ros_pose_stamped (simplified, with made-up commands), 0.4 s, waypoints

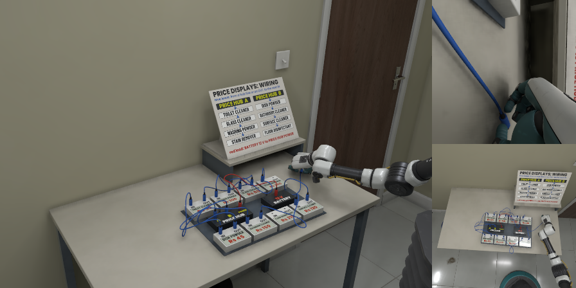R 525 -650 1, -6 -65 -76, 100 -9 0, 9, tips 17 30 106, 18 64 107, 6 43 74, -10 40 66, -22 39 60. Base. Camera 465 1041 899, 24 -87 -42, -96 -27 2
pose: {position: {x: 0.5248, y: -0.6501, z: 0.0008}, orientation: {x: 0.692, y: 0.632, z: -0.258, w: 0.234}}
gripper: {position: 0.0092}
thumb: {thumb_x: 0.0173, thumb_y: 0.0295, thumb_z: 0.1060}
index: {index_x: 0.0176, index_y: 0.0643, index_z: 0.1074}
middle: {middle_x: 0.0065, middle_y: 0.0431, middle_z: 0.0743}
ring: {ring_x: -0.0096, ring_y: 0.0398, ring_z: 0.0660}
little: {little_x: -0.0217, little_y: 0.0387, little_z: 0.0596}
base: {forward: 0.0000, left: 0.0000, turn_left: 0.000}

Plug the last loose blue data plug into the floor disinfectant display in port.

pose: {position: {x: 0.5245, y: -0.6502, z: -0.0015}, orientation: {x: 0.692, y: 0.632, z: -0.258, w: 0.232}}
gripper: {position: 0.0019}
thumb: {thumb_x: 0.0172, thumb_y: 0.0346, thumb_z: 0.1070}
index: {index_x: 0.0176, index_y: 0.0593, index_z: 0.1083}
middle: {middle_x: 0.0065, middle_y: 0.0432, middle_z: 0.0745}
little: {little_x: -0.0216, little_y: 0.0386, little_z: 0.0596}
base: {forward: -0.0001, left: 0.0001, turn_left: 0.000}
